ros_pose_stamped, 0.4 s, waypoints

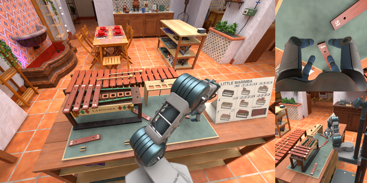R 447 -279 62, 12 0 -99, 99 1 12, 68, tips 0 -43 158, 43 0 158, 0 44 158, -43 0 158. Base. Head -8 43. Camera 22 152 724, 73 -10 -68, -14 -99 0
pose: {position: {x: 0.4466, y: -0.2795, z: 0.0625}, orientation: {x: 0.701, y: 0.711, z: 0.042, w: 0.043}}
gripper: {position: 0.0681}
thumb: {thumb_x: 0.0000, thumb_y: -0.0434, thumb_z: 0.1578}
index: {index_x: 0.0431, index_y: 0.0000, index_z: 0.1577}
middle: {middle_x: 0.0000, middle_y: 0.0437, middle_z: 0.1577}
ring: {ring_x: -0.0432, ring_y: 0.0000, ring_z: 0.1578}
base: {forward: 0.0000, left: 0.0000, turn_left: 0.000}
head: {pan: -0.138, tilt: 0.749}

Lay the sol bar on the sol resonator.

pose: {position: {x: 0.5091, y: -0.2996, z: 0.0668}, orientation: {x: 0.568, y: 0.823, z: 0.003, w: 0.004}}
thumb: {thumb_x: 0.0000, thumb_y: -0.0436, thumb_z: 0.1579}
index: {index_x: 0.0435, index_y: 0.0000, index_z: 0.1578}
middle: {middle_x: 0.0000, middle_y: 0.0437, middle_z: 0.1578}
ring: {ring_x: -0.0432, ring_y: 0.0000, ring_z: 0.1579}
base: {forward: 0.0001, left: 0.0000, turn_left: 0.000}
